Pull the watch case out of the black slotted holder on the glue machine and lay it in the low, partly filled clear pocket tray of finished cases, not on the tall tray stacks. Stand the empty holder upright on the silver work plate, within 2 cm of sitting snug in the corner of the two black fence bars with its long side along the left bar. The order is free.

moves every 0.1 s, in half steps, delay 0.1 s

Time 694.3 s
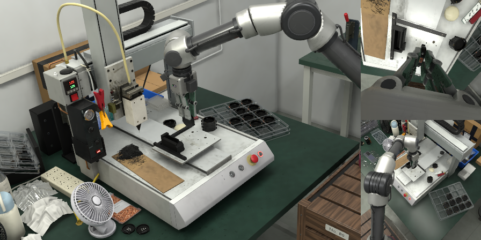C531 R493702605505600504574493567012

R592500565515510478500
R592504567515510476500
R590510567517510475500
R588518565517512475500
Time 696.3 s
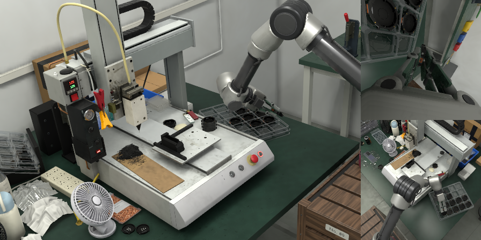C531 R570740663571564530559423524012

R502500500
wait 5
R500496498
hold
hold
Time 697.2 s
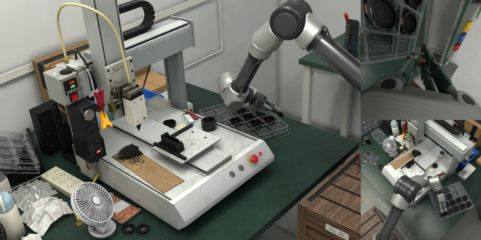C531 R571741663570564530559423525012

hold
R500508498
R500522498
R502534500
R504538500500500500500
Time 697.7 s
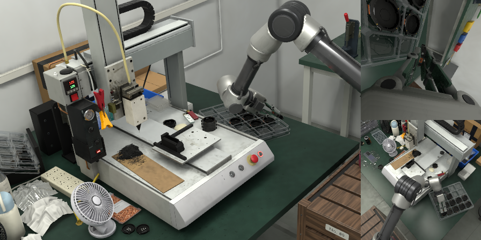C531 R570744663571564530559423525012

R504534500
R504526500
R504518500
R504512500
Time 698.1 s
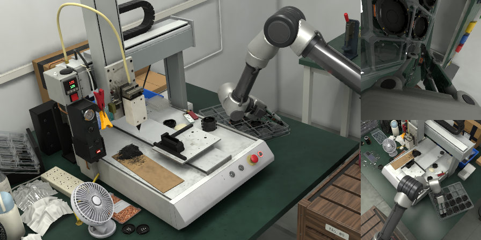C531 R571752663571564530559423525012

R504506500
R502500498
hold
hold
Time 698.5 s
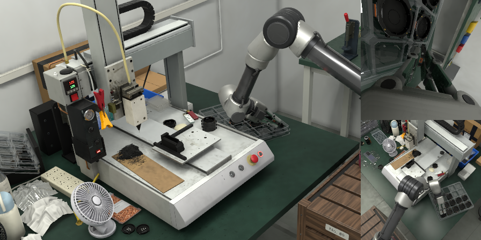C531 R572753663571564530559423525012

R502498500500500500510
R502498500500500500508
hold
R500496498
hold
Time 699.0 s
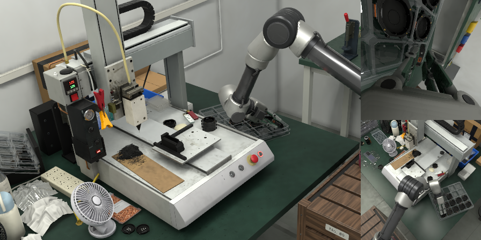C531 R572753663571564530559423525022

hold
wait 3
R494490496500500500540
R484480492500500500540
R472466485500500500540
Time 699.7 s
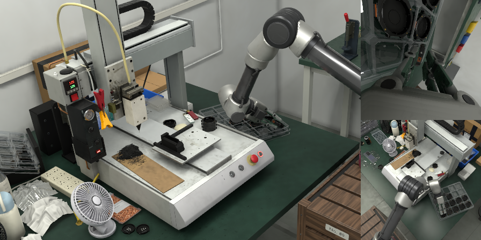C531 R571753663571564530559423525020

R465450483500500500540
R468424485500500500540
R478406489500502500540
R490408494500502500538
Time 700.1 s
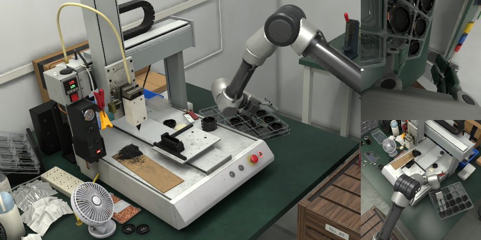C531 R564742660570564530559423525074

R498422498
R502444500
R502466500500500498500
R502484498
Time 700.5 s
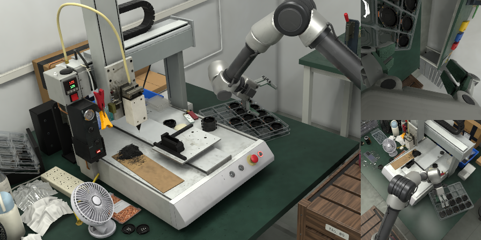C531 R563726659570565530560424525112

hold
hold
hold
hold
hold
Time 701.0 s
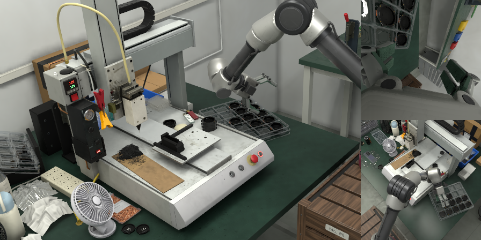C531 R563724659571564530559423525112

R504498500
hold
R502496500
hold
hold
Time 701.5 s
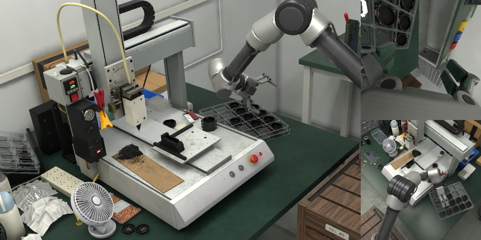C531 R563724660571564530559423525112

hold
hold
hold
hold
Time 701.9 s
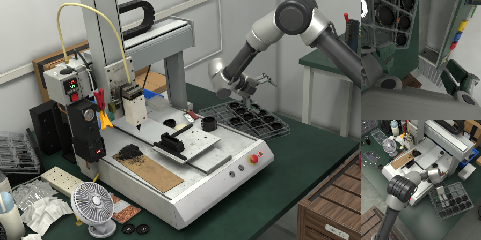C531 R563724660571564530559423525112

hold
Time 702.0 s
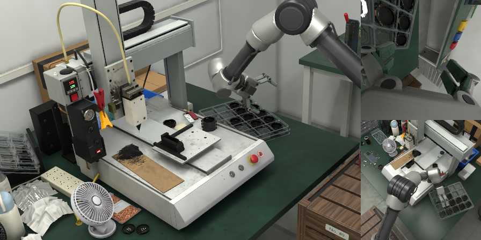C531 R563724660571564530559423525112

hold
hold
hold
hold
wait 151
done
